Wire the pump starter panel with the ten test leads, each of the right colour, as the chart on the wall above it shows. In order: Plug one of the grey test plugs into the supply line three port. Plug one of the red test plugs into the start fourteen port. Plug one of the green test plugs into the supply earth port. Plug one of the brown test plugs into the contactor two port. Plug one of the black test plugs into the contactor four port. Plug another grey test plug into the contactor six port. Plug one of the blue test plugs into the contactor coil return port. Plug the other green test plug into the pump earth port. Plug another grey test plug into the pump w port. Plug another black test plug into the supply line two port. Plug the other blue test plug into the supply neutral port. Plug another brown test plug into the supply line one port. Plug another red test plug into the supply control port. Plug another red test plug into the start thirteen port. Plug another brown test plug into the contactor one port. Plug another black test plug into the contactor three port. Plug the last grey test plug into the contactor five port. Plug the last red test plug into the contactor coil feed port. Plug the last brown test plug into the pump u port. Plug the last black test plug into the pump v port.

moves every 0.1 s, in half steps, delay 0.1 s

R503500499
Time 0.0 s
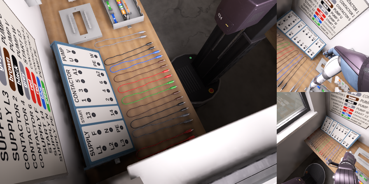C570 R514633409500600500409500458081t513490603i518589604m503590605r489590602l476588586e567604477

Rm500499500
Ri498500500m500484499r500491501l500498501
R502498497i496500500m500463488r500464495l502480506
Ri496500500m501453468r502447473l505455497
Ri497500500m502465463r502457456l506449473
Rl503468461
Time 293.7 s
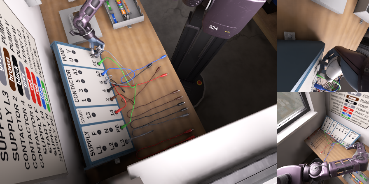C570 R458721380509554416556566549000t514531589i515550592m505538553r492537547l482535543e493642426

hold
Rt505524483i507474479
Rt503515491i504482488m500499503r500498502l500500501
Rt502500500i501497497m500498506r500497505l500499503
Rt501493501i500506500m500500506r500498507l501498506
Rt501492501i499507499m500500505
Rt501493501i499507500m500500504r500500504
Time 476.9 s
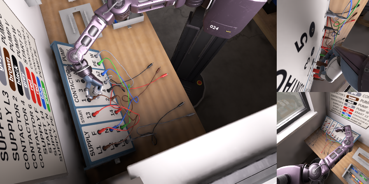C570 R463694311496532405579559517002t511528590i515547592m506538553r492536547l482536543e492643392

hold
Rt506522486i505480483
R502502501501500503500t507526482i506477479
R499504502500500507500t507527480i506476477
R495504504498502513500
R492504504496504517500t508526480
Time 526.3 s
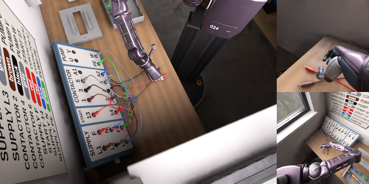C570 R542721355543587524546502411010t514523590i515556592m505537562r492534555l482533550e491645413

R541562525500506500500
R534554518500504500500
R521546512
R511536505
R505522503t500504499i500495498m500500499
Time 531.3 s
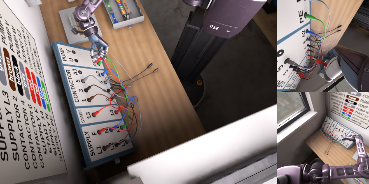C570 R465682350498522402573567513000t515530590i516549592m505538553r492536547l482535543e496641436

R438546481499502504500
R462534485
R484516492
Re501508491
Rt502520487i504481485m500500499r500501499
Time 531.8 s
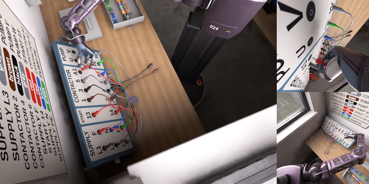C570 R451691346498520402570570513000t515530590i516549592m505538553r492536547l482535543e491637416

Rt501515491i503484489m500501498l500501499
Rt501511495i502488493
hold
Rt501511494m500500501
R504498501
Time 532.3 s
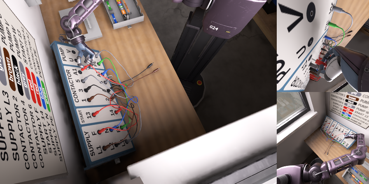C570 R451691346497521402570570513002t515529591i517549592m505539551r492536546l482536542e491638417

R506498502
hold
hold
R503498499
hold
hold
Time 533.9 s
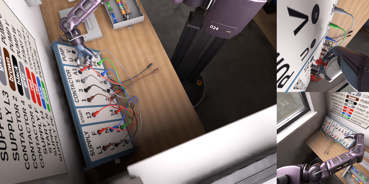C570 R450692346498522402570570514001t515529590i516548591m505538552r492536546l481535543e491639413

Ri504482486
hold
hold
hold
Rt504521487i505481485
Rt504522485i505479483
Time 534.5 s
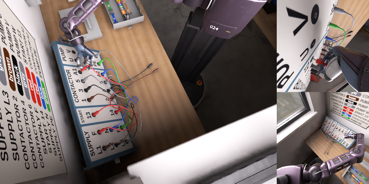C570 R450692346497522402570570514001t515530590i515548591m505538552r492536546l481535543e491639414

R504498501t504524483i505478482
R506496502i506478482
R507494500t503522485i505480484
R507494500t503518489i504483487m500501499l500501500
Rt502513493i503486491r500501499l500501499
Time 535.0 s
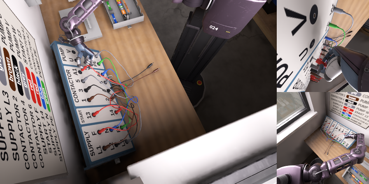C570 R451692346497522402570570514001t516530590i515549591m505538552r492536546l481535543e491639415

Rt502511495i503489493
Rr499500500l501500500
Rm500499501
R503498499496498502500
R503500499488496511500
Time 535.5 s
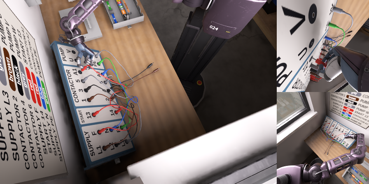C570 R451692346498522402570570514001t516529590i515548591m505538552r491537546l482536542e491638415

R501500498485494516500
R501502498490496512500
R501502498
R501502498e500510493
R500502500e499510494
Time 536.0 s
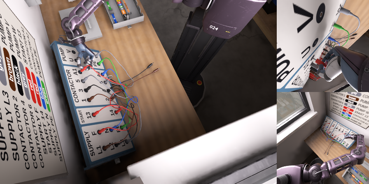C570 R450692346499514401564576510001t517529590i515548591m505538552r491537546l482536542e491640416

R500502500
R498502499
R498502499
R497504498t501514492i503487491
R503498499t501517490i503484489r500500501
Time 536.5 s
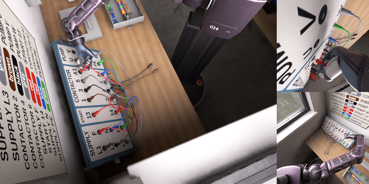C570 R450693346499514401564576510001t516529590i515549591m505538552r491537546l482536542e491640415

Ri504484489
Rt502516491
hold
hold
hold
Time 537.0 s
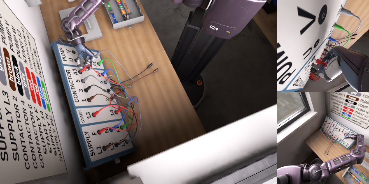C570 R450693346499514401564576510001t516530590i515549591m505538552r491537547l482536542e491640416

R501500498507506500500t501512494i503487492r500500499
R498502496514512500500
R497504498517516499500t501514493i503486491
R497504498517516499500t502517490i504484488
R492506497514512500500t503519488i505481486
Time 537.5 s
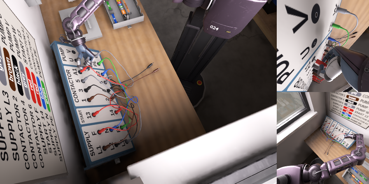C570 R450693345492522403566575511001t515530590i515549592m505538552r491537547l482536542e491639417

R486506496510508499500t504522485i505479483
R483510493t504524484i506477481
R481510492503504502500t505526481i507476478
R477512492503504502500
R473514490503506502500t505524482i507475477
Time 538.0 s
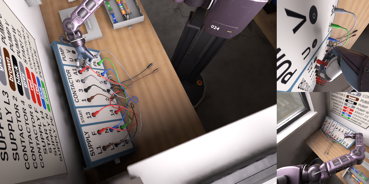C570 R448694345487528405566574513000t514531589i515550592m505538552r491537546l482536542e491639416

R471516490t505523482i507474479
R472518491503504502500
R476516493t507521485
R484510495
R497506498499498502500
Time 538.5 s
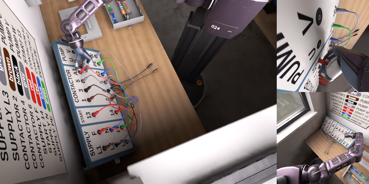C570 R446695344485530406567574512000t512534587i515553591m505538552r491537546l482536542e491640412

R511502502497496501500
R511502502497496501500
hold
R506500502
hold
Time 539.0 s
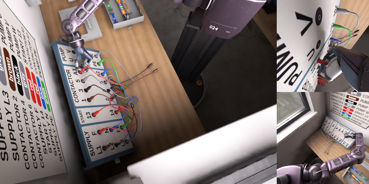C570 R447695344486528405566574512000t514533588i515552591m505538552r491537546l482536542e491639416

hold
Rt504520486i506475482m500500501r500499501l500499501
R506500502t502510494i503485491m500499504r500500503l501498502
Rt501496501i501498498m500498507r500498504l501498506
Rt500491503i499504500m500500505r500499505
Rt501491503i499505500m500500505
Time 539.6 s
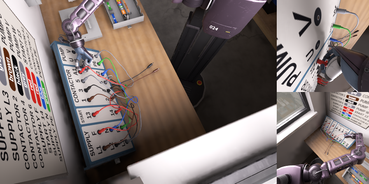C570 R447695345487528405566574512000t514531589i516551592m505536556r491536549l482534545e491639416

Rt500492501i498505500m500501504
Rt500498499i499502500m500500502r500500502l500500501
Rm500500503l500500501
Ri500499500l500500501
R504498498t500501500r500500501l500500501
Rm499501503
R507496497r500499501
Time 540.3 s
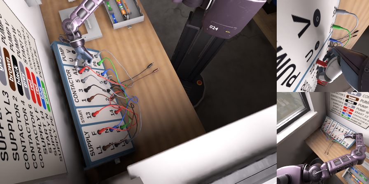C570 R447695345487528405566574512010t514523590i514556591m506536562r491535554l482533549e491639417

R508494503
R511490509
R521474519
R539450528m500500499
R565446536
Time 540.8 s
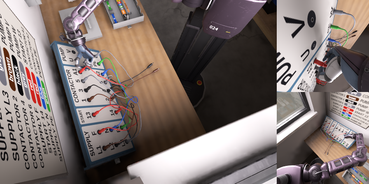C570 R450692347486528405566574513010t514523590i514556591m505537564r491534555l482533550e493639426

R590462538
R603492532506506492500
R604518523516520479500
R594536514525530469500
R584544507529536464500
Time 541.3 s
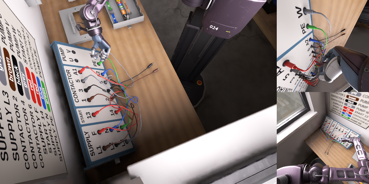C570 R469687355482533407571570511010t514523590i514556591m505537563r491534555l482533550e500641444

R576546505530538462500
R569546505531538463500
R565542503533536462500
R562540500533536462500
R560538499534538460500
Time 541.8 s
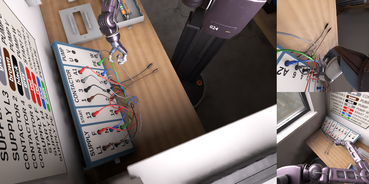C570 R487699358470562428590543500010t514523590i514556591m505537563r491534555l482533550e500638445

R558536500534538463500
R556534499536538464500
R553532499536538464500
R552528498536538464500
R550526497536538464500
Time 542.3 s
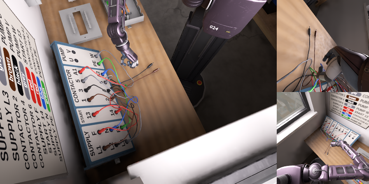C570 R502710359477590463596514475010t514523590i514556591m505537563r491534555l482533550e496637436

R549524499538538465500
R546522499538538468500
R546518499538538468500
R546516499538538468500
R544512498537538469500
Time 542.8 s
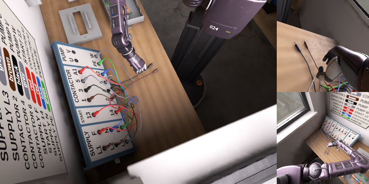C570 R513716360496600495586501450010t514523590i514556591m505537563r491534555l482533550e493639429

R543510500537540469500
R542506501537540469500
R542504501539540470500
R541508503534536474500
R543518504528530480500
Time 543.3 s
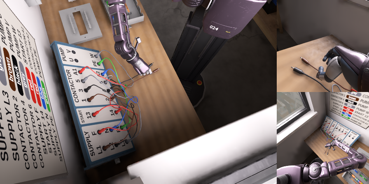C570 R524718361526594523564501423010t514523590i514556591m505537563r491534555l482533550e492642422

R536520504519522486500
hold
hold
hold
hold
hold
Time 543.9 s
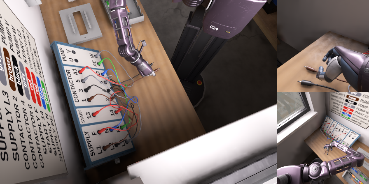C570 R531721362540586531552507415010t514523590i514556591m505537563r491534555l482533550e492644420

R501500498
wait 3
R518526512500498500500
R535550523
R539562528500496500500e499518480
R532556521e499518476
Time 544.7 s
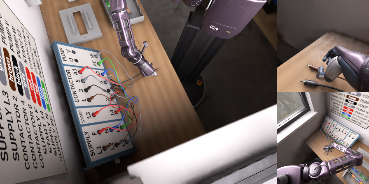C570 R535727365540586532553507415010t514523590i514556591m505537563r491534555l482533550e492645418

R518546512
R511536505
R503522502t501504499i501496499m501500499
R501512503t500503500i500497500
R499504504t501508497i501493497m500500499r500500499l501500499
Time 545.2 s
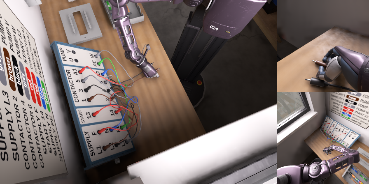C570 R538737367539586532554507416006t515526590i515553591m505537562r491534555l482533550e492650414

R501502503t500501501i500499501m500500501r500500501l501500500
Rt500505498i501493497m500500499r500500499l500500499
Rt501510495i502489494m500500497r500500498l500500498
Rt502513493i503486492
Rt502513493i503487493m500500497r500500498l501500498
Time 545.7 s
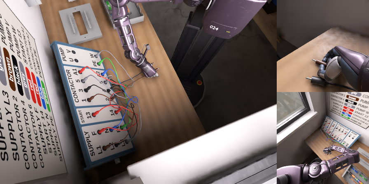C570 R538737368539586532554507416001t515529589i515550590m505537560r491534554l482533548e492650414

Rt502515492i503485492m500500497r500500498l501501498
Rt502519489i504482489r500500498
Rt501515492i503485491m500500497r500500498l500500498
Rt501512494i502487493r500500498l500500498
Rt502515492i503485491m500500498r500500498
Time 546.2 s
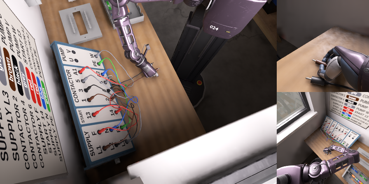C570 R538737368539586532554507416001t515529590i516549591m505537556r492534551l482534545e492650414

Rm500500498r500501498l500500498
Rt501512494i500488493m500501498r500501498l500501498
Rt502513493i502487493
Rt502516491i503485491r500501499
Rt503518489i504483489
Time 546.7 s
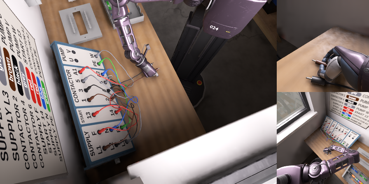C570 R538737368539586532554507416001t515529590i515549591m505537553r492535548l482535543e492650414

Rt503519488i504482487r500501499
Rt503521486i505480485
R501494498t502519488i504482487r500501499
R498468499t502515492i503485492m500501499l500501499
R493438496497498501500t501512494i502488494
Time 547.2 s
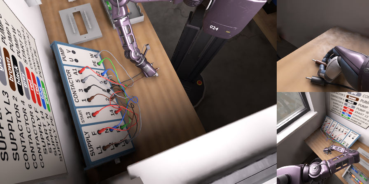C570 R538736368539586532554507416001t514530590i515549591m505538553r492536547l482535543e492650414

R483414493486486500500
R471406490471472500500t502513492i501487491l500500501
R459408490461464501500t504516490i498485490
R453416488456462502500t506519488i499484488m500499501
R449426490453462502500t506521486i502481486
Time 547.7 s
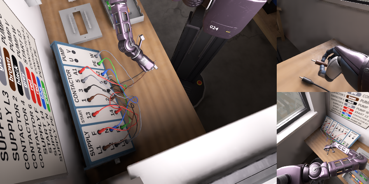C570 R530716366533592520568491427002t513529590i517548592m505539552r492536546l481536543e492642424

R446434491450464500500t505522484i504480484
R443440491448468502500t504524482i505478482
R442444493446472505500
R440448494442476507500t504524483
R440452496441480509500e511498524
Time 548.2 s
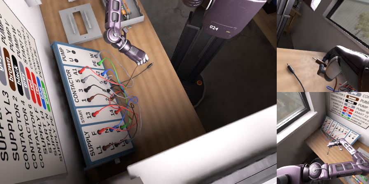C570 R514699362529594482586466462000t515530590i515549592m505538553r492536546l481536543e495637434

R439454498442484512500e510502525
R438458500444488516500t503522485i505479484
R440460501443492520500t503520487i505481486
R441464502445494526500t503521486i505480485
R442468505447498530500t503523484i505479483
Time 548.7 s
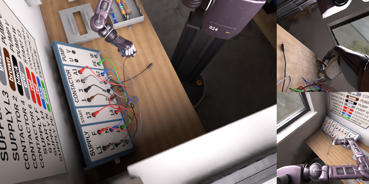C570 R500689361522581445593466486000t515530590i515549592m505538553r492536546l481536543e497637439

R441472506448500535500t504524483i506478482
R443476506450502539500
R443478506452502543500t503522485i505479484
R445482507457502546500t502518489i504483488m500501499l500500499
R445486507462502550500t502513493i503487492m500501498r499501499
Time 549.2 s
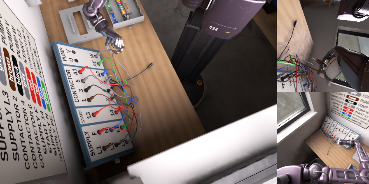C570 R484681362500553415600494496000t515530590i515549592m505538553r492536546l481536543e500637446

R447490508466502552500t501511494i502489493m500500499
R445494507467502553500
R442498507471500555500t502514492i502486491m500500501r500500501l501500501e509538508
R441502506474498557500t503515491
R436510503479496558500t504512493i497489493
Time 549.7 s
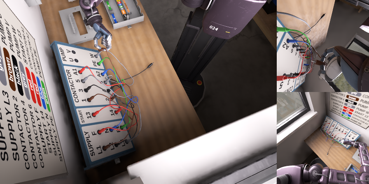C570 R469679364482523404593536491001t513530590i518548592m505538552r491537546l481536542e503640450

R428524503485494555500
R421538496491496539500t504515492i502486491
R419548492495498523500t504517490i500484489l500499500
R431548488t505520487i500482487
R450538489t505522485i504481485
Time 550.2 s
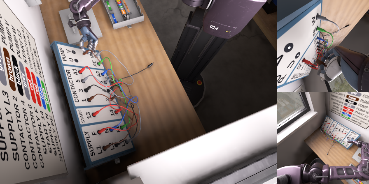C570 R449688363481506402576564489001t515530590i515548592m505538552r491537547l481535543e496643435

R474522492t504523483i505479483
Rt504524482i506478482
Rt503520487i504481487
Rt502516491i503485491m500500499r500500499l500501499
Rt501511494i502489494
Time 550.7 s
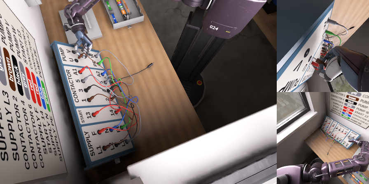C570 R445691362481506402576564489001t516530590i515549592m505538552r491537547l481535543e493641427

Rt502511494i502489493
Rl501500500
R507496500
hold
hold
